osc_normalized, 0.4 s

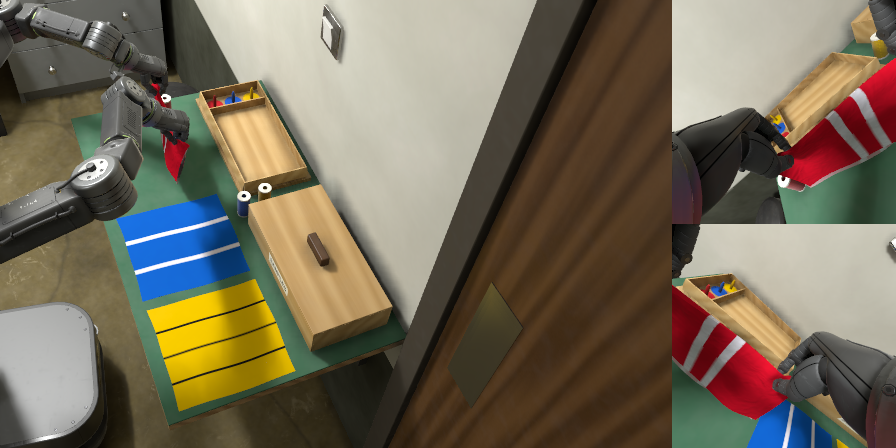R 524 144 155, 7 1 -100, 99 15 7, 0, tips 11 32 104, 16 43 104, 5 38 52, -8 36 47, -18 35 43. L 499 318 155, 7 1 -100, -99 -14 -8, 0, tips 10 -33 103, 15 -43 104, 5 -38 53, -9 -36 47, -18 -35 43. Base. Camera 442 -1048 1335, 25 58 -78, 96 -27 11

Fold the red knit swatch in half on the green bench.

[0.228, 0.031, -0.165, 0.015, -0.072, 0.002, 1.00, 0.000, 0.000, 0.000, 0.000, 0.000, 0.000, 0.000, 0.000, 0.000, 0.000, 0.000, 0.000, 0.000, 0.000, 0.000, 0.228, 0.031, -0.160, 0.008, -0.069, -0.003, 1.00, 0.000, 0.000, 0.000, 0.000, 0.000, 0.000, 0.000, 0.000, 0.000, 0.000, 0.000, 0.000, 0.000, 0.000, 0.000, 0.000, 0.000, 0.000]
